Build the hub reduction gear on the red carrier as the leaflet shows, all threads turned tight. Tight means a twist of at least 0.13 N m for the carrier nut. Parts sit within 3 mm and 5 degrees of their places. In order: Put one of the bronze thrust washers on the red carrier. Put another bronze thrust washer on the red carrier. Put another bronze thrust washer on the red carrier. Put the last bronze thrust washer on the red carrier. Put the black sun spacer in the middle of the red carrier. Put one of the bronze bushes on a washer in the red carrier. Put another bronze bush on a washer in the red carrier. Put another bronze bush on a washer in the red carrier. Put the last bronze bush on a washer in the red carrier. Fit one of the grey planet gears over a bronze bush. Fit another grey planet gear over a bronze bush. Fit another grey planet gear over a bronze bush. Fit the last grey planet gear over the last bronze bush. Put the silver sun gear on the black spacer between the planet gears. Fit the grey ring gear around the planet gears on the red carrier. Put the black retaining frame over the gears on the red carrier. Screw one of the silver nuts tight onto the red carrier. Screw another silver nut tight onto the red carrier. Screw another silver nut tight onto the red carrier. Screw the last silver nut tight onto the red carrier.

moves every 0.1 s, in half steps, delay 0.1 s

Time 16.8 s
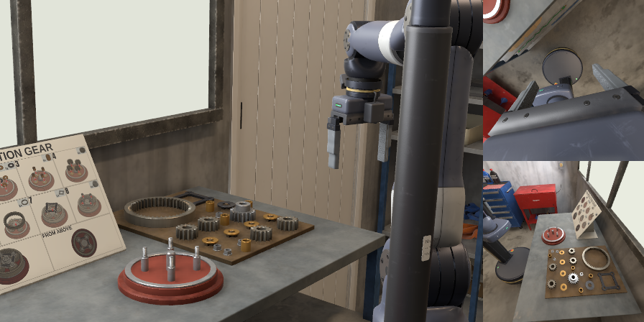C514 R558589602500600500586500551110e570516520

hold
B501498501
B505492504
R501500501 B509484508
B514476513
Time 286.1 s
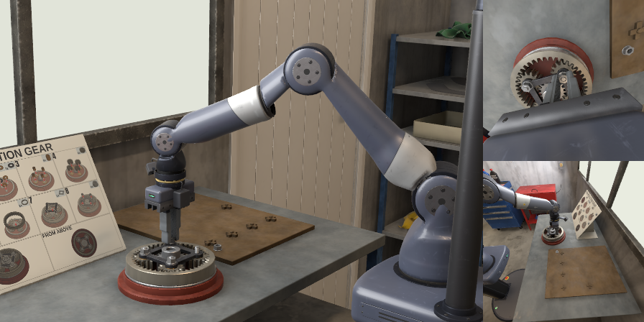C514 R464647651501600501578499563016e536548635

R503498500501616501500
R503498500501614501500
R503498500500616503500
R503498500500614503500
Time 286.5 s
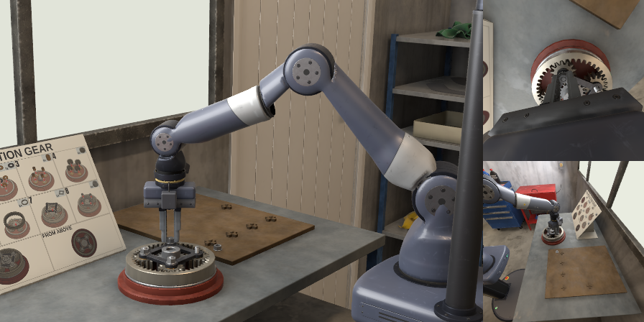C514 R465648651501600501598499481016e536548635

R503498500500616500500
R503498500500616500500
R503498500501616501500
R503498500501614501500
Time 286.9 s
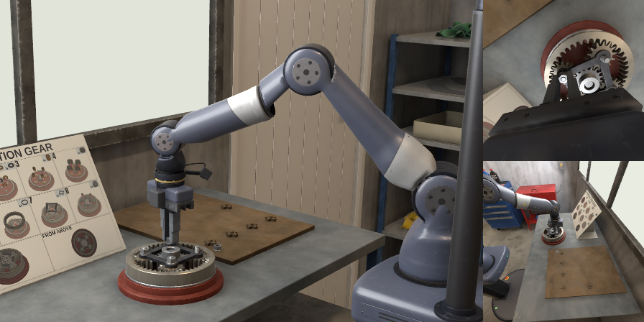C514 R465648651501600500548500412016e536548635

R503498500501606501500
R503498500501566501500
R503498500501524501500
hold
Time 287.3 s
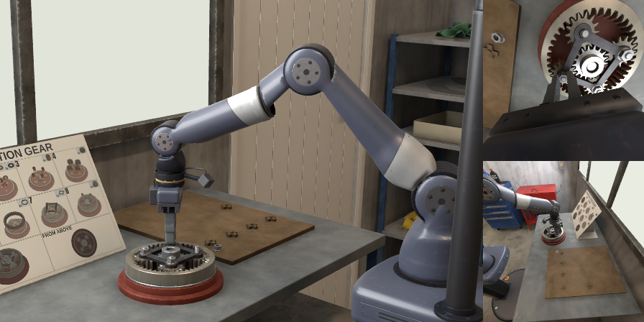C514 R465648651501600500499500400016e536548635

hold
R503498500500488500511
R503498500500474500500
R503498500500456500500
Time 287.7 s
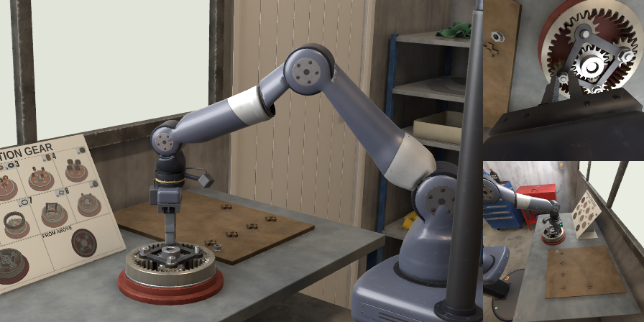C514 R465648651501600500508500400027e536548635

R503498500500436500500
R503498500500412500500
R503498503500394500500
R503498503500384500500
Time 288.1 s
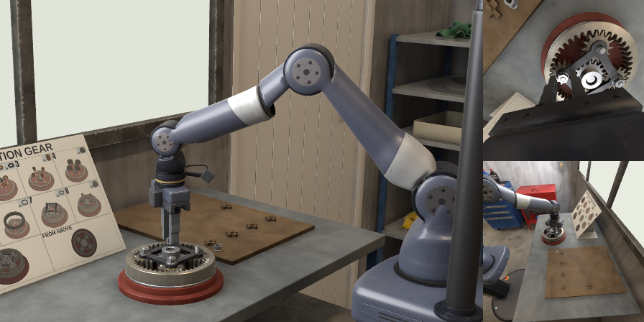C514 R465648651501600501565500424027e536548635

R503498500500384500500
R503498500500382500500
R503496500499382499500
R501496501499384499500
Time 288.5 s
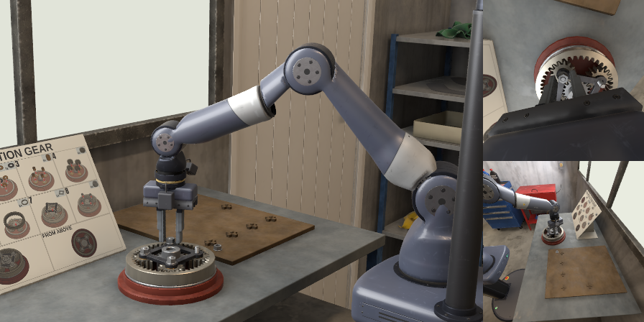C514 R465648651501600501600499503027e536547634

R501498501500384500500
R503500500500384500500
R503498500499382499500
R503498500499382499500
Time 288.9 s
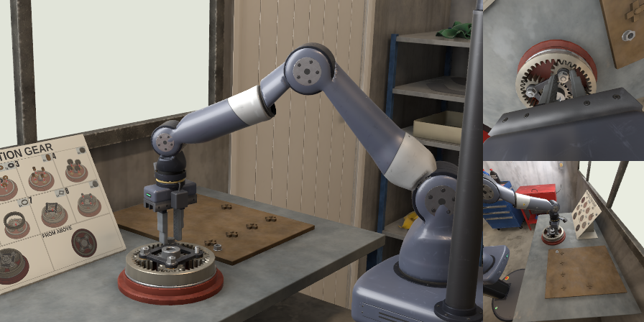C514 R465648651501600501562499579027e536547634

R503498500500382500500
R503498500500382500500
R501498501500384500500
R501498501500382500500
